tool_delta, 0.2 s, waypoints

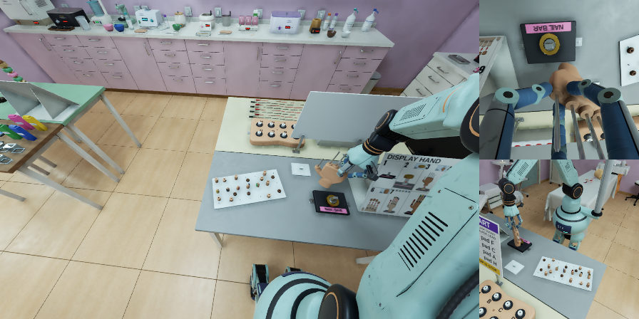R 432 557 343, -4 100 0, -78 -3 63, 24, tips 0 -19 145, 18 10 146, -18 10 146. Base. Camera 763, 0 81 59, 100 0 0

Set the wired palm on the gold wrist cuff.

R506473499500500466485t500518491i475487485m525487484 B500500500
